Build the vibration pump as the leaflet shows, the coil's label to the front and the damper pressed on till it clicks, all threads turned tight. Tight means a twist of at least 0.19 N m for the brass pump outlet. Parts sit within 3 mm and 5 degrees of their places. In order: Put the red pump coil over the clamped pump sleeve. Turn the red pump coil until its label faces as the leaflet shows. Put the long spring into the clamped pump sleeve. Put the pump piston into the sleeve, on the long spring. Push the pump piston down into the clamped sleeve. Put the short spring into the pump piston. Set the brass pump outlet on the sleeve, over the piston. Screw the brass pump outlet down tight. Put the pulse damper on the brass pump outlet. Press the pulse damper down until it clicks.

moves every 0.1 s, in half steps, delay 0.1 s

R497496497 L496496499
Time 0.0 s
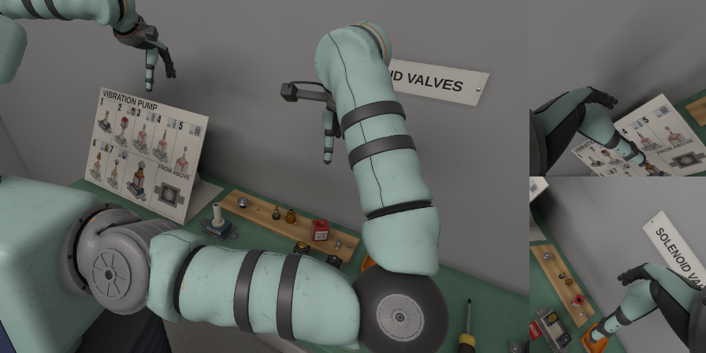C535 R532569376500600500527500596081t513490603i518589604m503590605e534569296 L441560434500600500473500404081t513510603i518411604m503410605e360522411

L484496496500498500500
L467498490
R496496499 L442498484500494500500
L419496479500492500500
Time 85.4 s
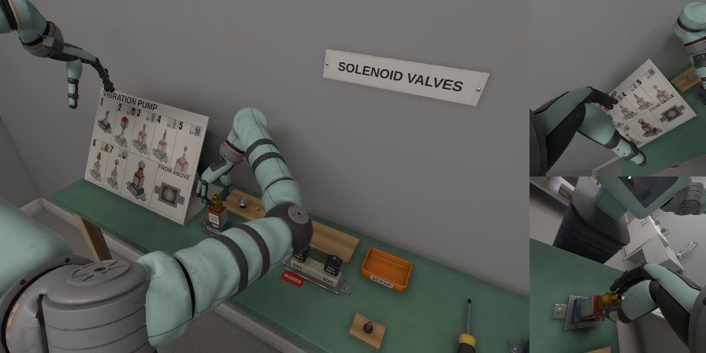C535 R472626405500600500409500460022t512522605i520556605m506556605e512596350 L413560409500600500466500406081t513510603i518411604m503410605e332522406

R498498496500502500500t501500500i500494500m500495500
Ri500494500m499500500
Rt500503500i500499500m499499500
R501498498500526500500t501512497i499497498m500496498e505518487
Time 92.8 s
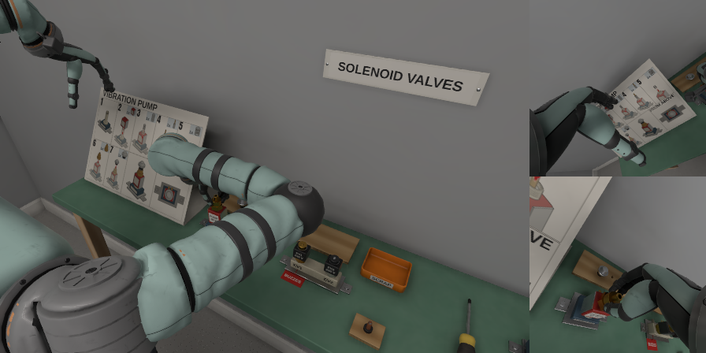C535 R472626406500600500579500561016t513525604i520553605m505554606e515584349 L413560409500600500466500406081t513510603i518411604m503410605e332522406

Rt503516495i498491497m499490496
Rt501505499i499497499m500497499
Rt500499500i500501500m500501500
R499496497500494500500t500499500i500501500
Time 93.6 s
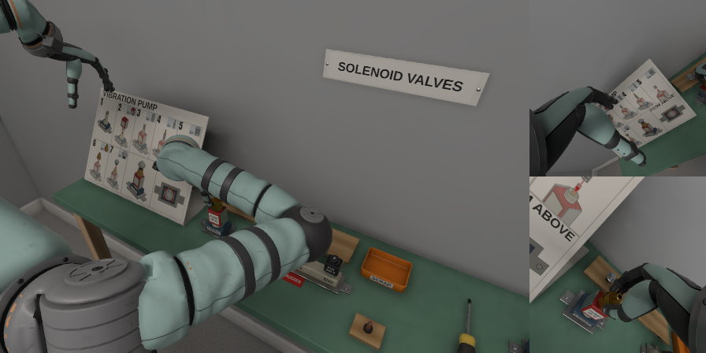C535 R472626405500600499543501590024t513521605i520557606m505559606e520596339 L413560409500600500466500406081t513510603i518411604m503410605e332522406

R502498497503404499500
R501498498503404499500
R499496497500404500500i500499500m500499500e509526468
R499496497500404500500i500499500m500499500
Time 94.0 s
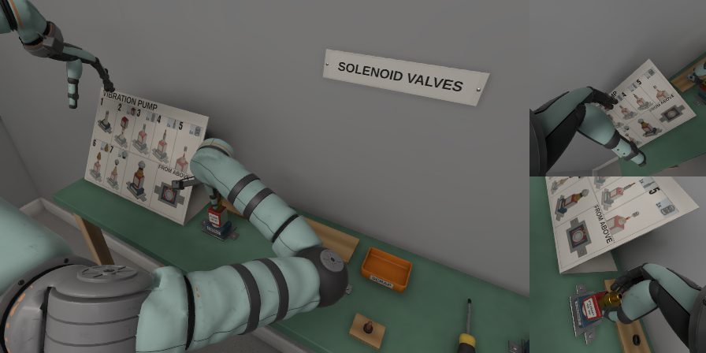C535 R472626405501600500472501596029t513519605i520560606m505560605e524603329 L413560409500600500466500406081t513510603i518411604m503410605e332522406

R500498500500404500500
R500496500500404500500e486506520
R499498497500404500500
R499498497500404500500
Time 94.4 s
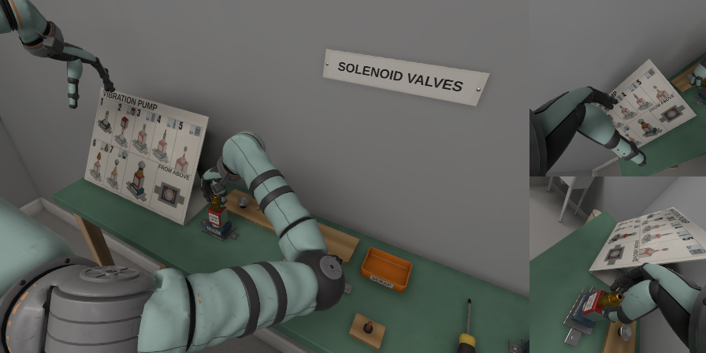C535 R472626405500600500415500553028t513519605i520559606m505560605e522604332 L413560409500600500466500406081t513510603i518411604m503410605e332522406

R498498499500404500500
R498496499500404500500
R498496499500404500500
R498496499500412500500
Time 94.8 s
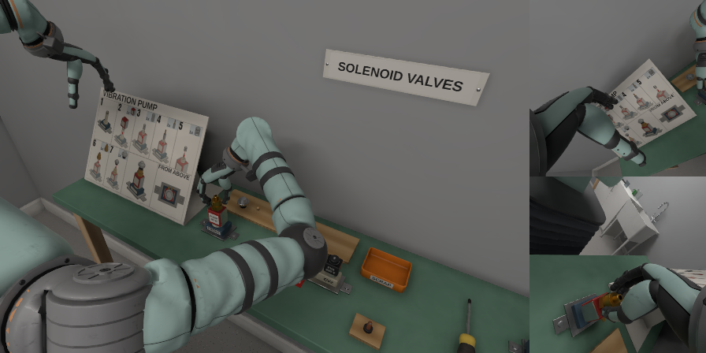C535 R472626405500600500401500483028t513519605i520559606m505560605e515599345 L413560409500600500466500406081t513510603i518411604m503410605e332522406

R499496497501446498500
R499496497501482498500
hold
R500498496500500500500
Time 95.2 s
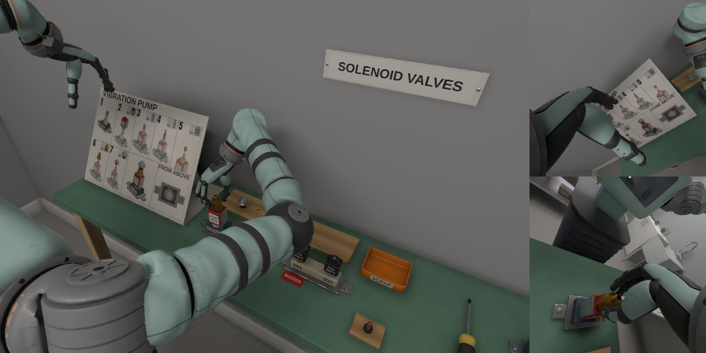C535 R472626405500600500408500460028t513519605i520559606m505560605e512595349 L413560409500600500466500406081t513510603i518411604m503410605e332522406

Rt500503500i500496500m500497500
Rt500505500i500494500m500495500
R499496497t500505500i500494500m500495500
Rt500502500i500493500m500495500
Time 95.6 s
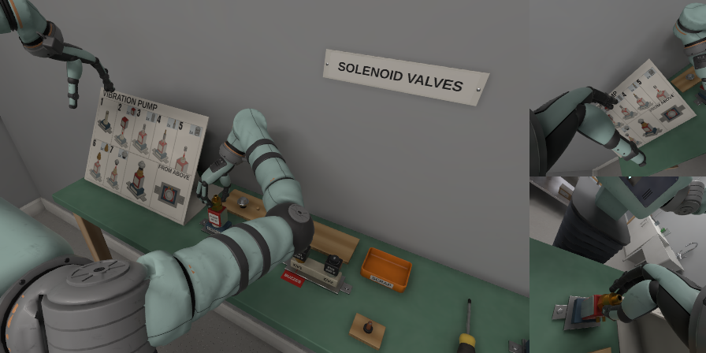C535 R472626405500600500409500460021t513522605i520554606m505555605e512595349 L413560409500600500466500406081t513510603i518411604m503410605e332522406

R499496497500502500500t499499500i500493500m500495500
Rt500502499i500498499m500499499
R499498497500508500500t500511497i499496498m500497498
R499498497500546500500t502519495i498493497m500493497e516528472
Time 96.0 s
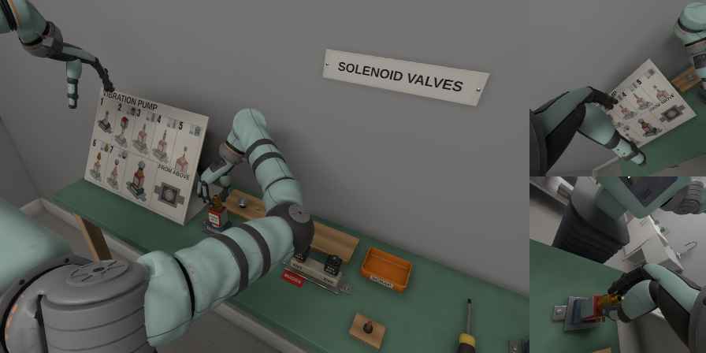C535 R472626405500600500407500462018t513522604i521551606m505554605e513596349 L413560409500600500466500406081t513510603i518411604m503410605e332522406

R499498497500588500500t502523492i498490496m500490496
R499496497500606500500
R499496497502608501500i498490496m499489495e533530434
R499496497502608501500
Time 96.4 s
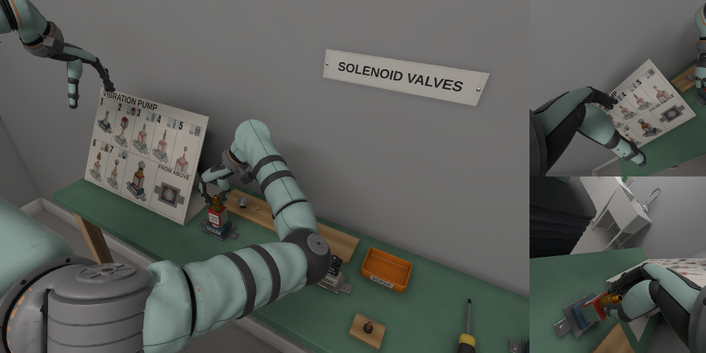C535 R472626405500600500406501534015t512525604i521550605m506554605e520603335 L413560409500600500466500406081t513510603i518411604m503410605e332522406

R499496497500608500500t503520493e525506452
R501498498500608500500
R501498498502608501500e510488487
R501496498500608500500
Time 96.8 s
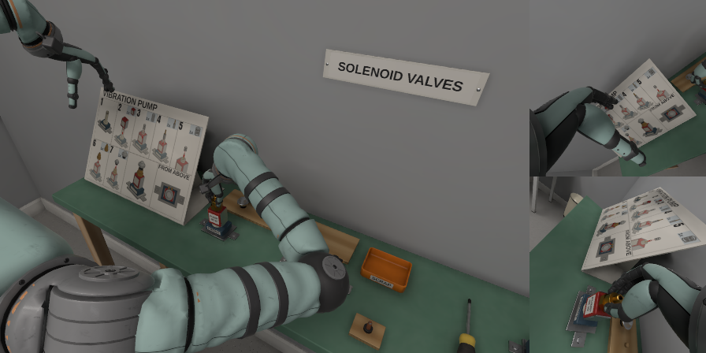C535 R472627405500600500461500592015t513525604i521550605m505554605e524603328 L413560409500600500466500406081t513510603i518411604m503410605e332522406

R502498497500610500500
R502498497501610498500e481470554
R502496497501610498500
R502498497498610499500
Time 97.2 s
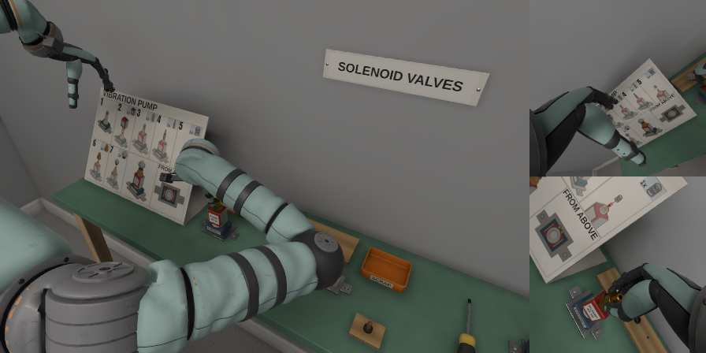C535 R472627406499600500541500591015t514526604i521551605m505555605e521596338 L413560410500600500466500406081t513510603i518411604m503410605e332522406

R502498497498602499500
R503496495499562497500
R503496495499522497500
hold
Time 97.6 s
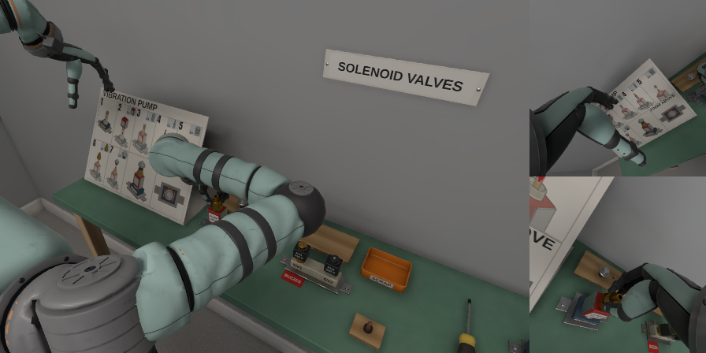C535 R472627406499600501579500561015t514526604i521551605m505554605e516583349 L412560410500600500466500406081t513510603i518411604m503410605e332522406

hold
R500496496500500500500t500518494i497488496m500487495
hold
hold
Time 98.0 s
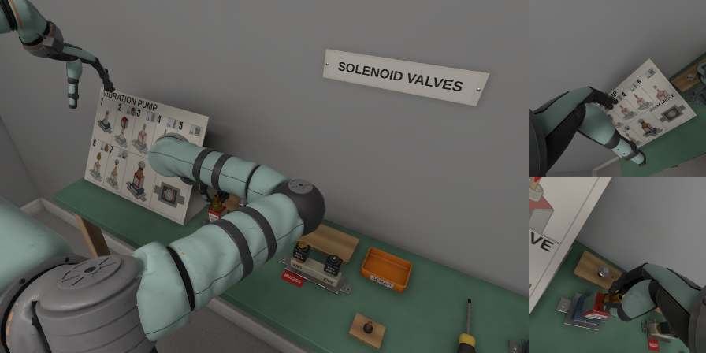C535 R472626406499600502579500561015t515525604i521551605m505554605e515583349 L413560410500600500466500406081t513510603i518411604m503410605e332522406

R500498496
Rt500517495i498490497m500490496
Rt500507498i499496499m500496498
R501496494498500496500t500499500i500501500m500501500
Ri500501500
R500496496498498499500t500499500i500501500m500501500
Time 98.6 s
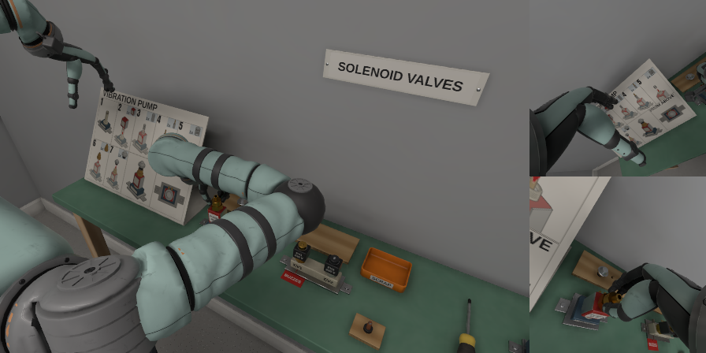C535 R472626406500600501580499560019t515523604i521553606m505556606e515583349 L413560409500600500466500406081t513510603i518411604m503410605e332522406

R500498496498466499500t500498500i500502500m500502500
R499498495498428499500t500496500i499504500m500504500
R501498494500410500500t499496500i499507499m500505500
R503498495500406500500i499506499m500504499
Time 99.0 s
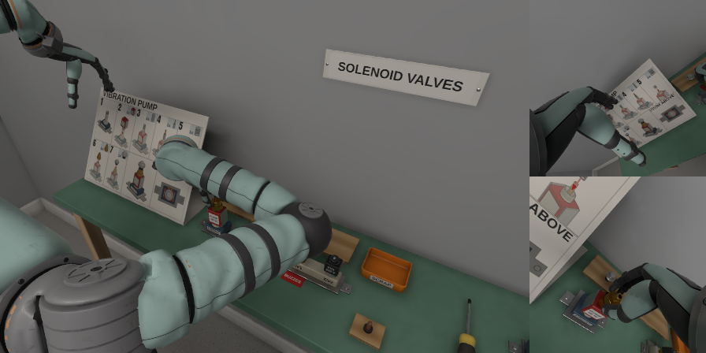C535 R472626405499600500546501589026t515520604i520558606m505560606e520595340 L413560409500600500466500406081t513510603i518411604m503410605e332522406

R502498497501404498500t498499500i499503499m500500499
R498496499501404498500i499500500m500499500
R498496499500404500500i500499500e509528464
R501498498502404501500m500499500
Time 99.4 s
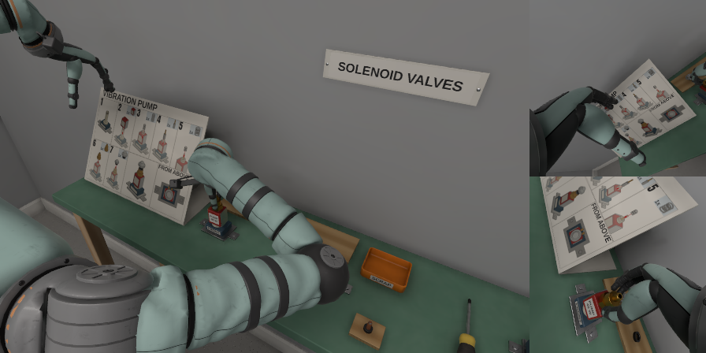C535 R472626405501600499476501597029t513519604i520560605m505560605e524602329 L413560409500600500466500406081t513510603i518411604m503410605e332522406

R501498498502404501500
R500498500500404500500e487506518
R498496499500404500500
R498496499500404500500
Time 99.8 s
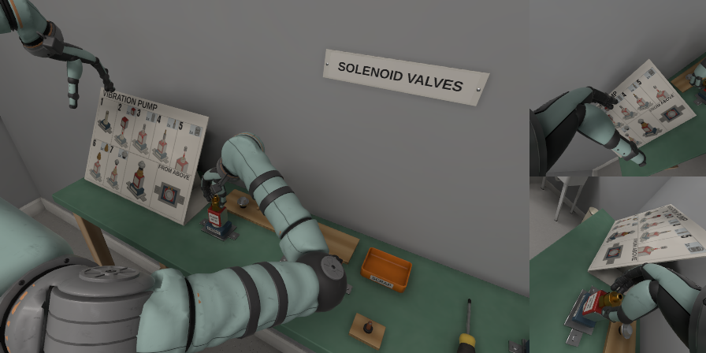C535 R472627405500600500423500564028t513519604i520560605m505560605e523604329 L413560409500600500466500406081t513510603i518411604m503410605e332522406

R498498499500404500500e473488556
R499498497500404500500
R499496497501404498500
R498494499501408498500
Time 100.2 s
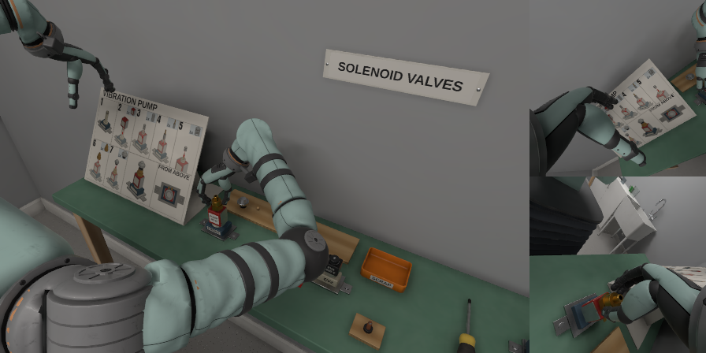C535 R472627405500600500401500487028t513519604i520560605m505560605e516599344 L413560409500600500466500406081t513510603i518411604m503410605e332522406

R497496498500438500500
R498496496500476500500
hold
R502498497
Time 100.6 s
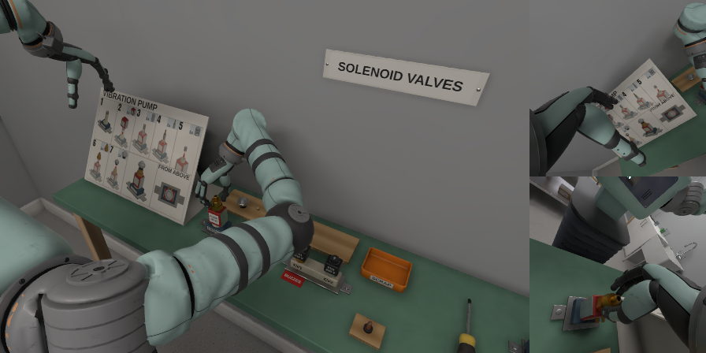C535 R472626405500600500409500460028t513519604i520560605m505560605e512596349 L413560409500600500466500406081t513510603i518411604m503410605e332522406

Rt500502500i500499500m500499500
Rt500505500i500496500m500495500
hold
Rt500502500i500496500m500495500
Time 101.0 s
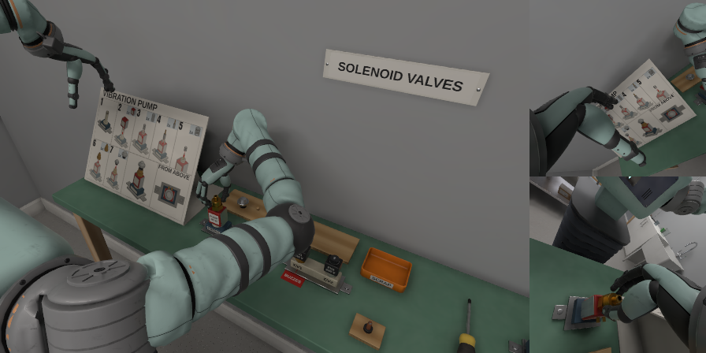C535 R472626405500600500408500460022t513522605i520557605m505556605e512596349 L413560409500600500466500406081t513510603i518411604m503410605e332522406

Rt500499500i500496500m500495500
Ri500496500m500498500
R499498497500504500500i500496500m500501500
R501498498500538500500i500496500
R501498498500582500500i500496500e532538449
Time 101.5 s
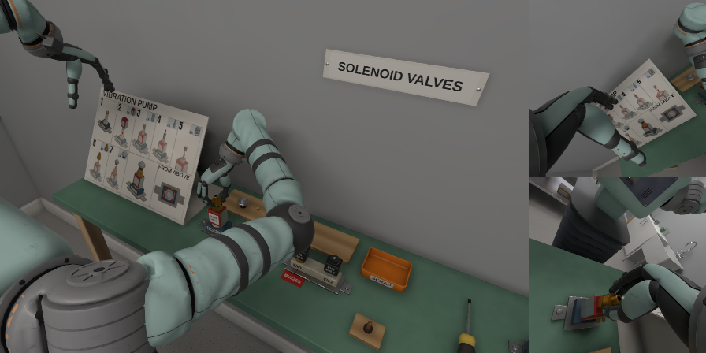C535 R472626405500600500406500465021t513520605i520552605m505555605e514597347 L413560409500600500466500406081t513510603i518411604m503410605e332522406

R500498496500604500500t500507499i499498499m500497499
R500498496500608500500t501515497i499495498m500493498
R501496498502608501500t502521493i498492497m499489496e531520437
R500496500502608501500t502520493i498490496m499487495
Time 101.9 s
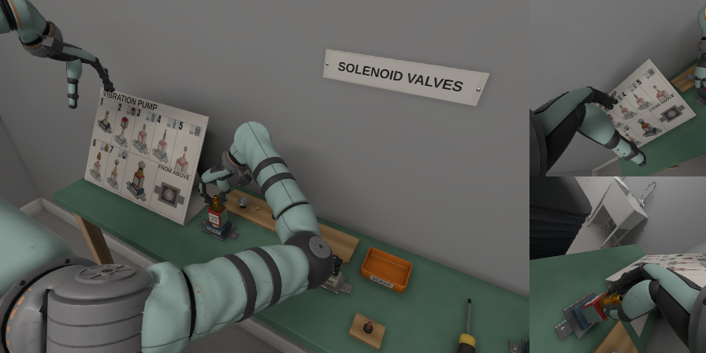C535 R472627405501600499408501540016t513525604i520551605m506556606e522603333 L413560409500600500466500406081t513510603i518411604m503410605e332522406

R500498500500608500500t502519493i498489496m499485494e518498464
R502498501500608500500
R503496499500608500500
R503496499501610498500t500518493e493480528
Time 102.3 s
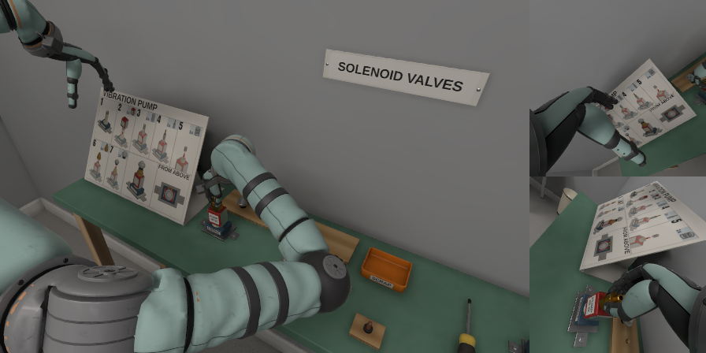C535 R472627405500600499466501594014t514526604i520551605m504555606e525601329 L412560409500600500466500406081t513510603i518411604m503410605e332522406

R503498499501610498500
R504498498501610498500
R504496498501610498500
R504496498499606497500t498518494
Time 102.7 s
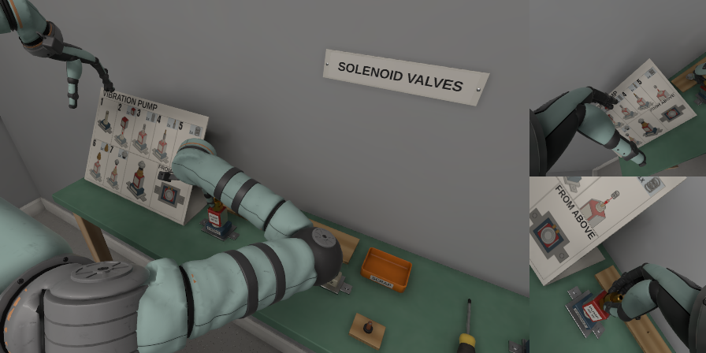C535 R472627406499600500547501588014t515526604i520551605m504555606e519592342 L413560410500600500466500406081t513510603i518411604m503410605e332522406

R505496496499572497500
R504496493499530497500
hold
hold
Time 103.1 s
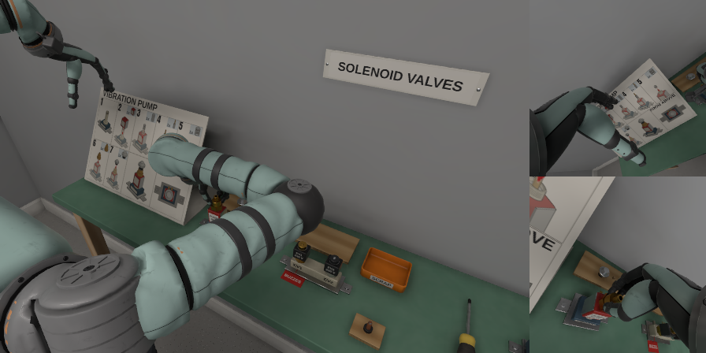C535 R472627406500600501579500561015t514525604i520550605m504554606e515583349 L412560410500600500466500406081t513510603i518411604m503410605e332522406

R501496494500500500500
hold
hold
hold
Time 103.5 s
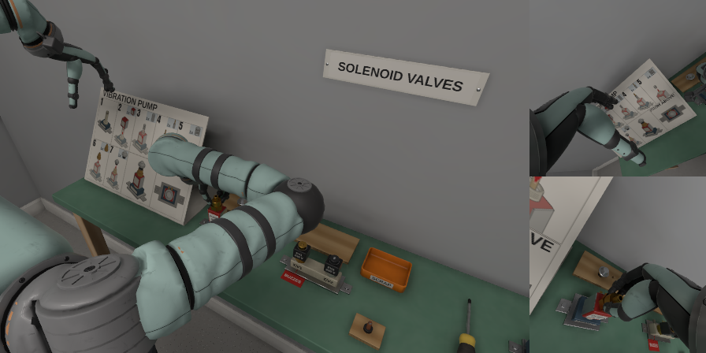C535 R472627406499600501580500561014t514525604i520550605m504554606e515583349 L413560410500600500466500406081t513510603i518411604m503410605e332522406

Rt497518494i498491497m500488495
Rt498509498i499496499m500494498
R502496492t501500500i500501500m500499500
Rt500499500m500501500
R501496494497494498500t500498500i500501500m500501500
R501498494497460498500i500501499m500502499
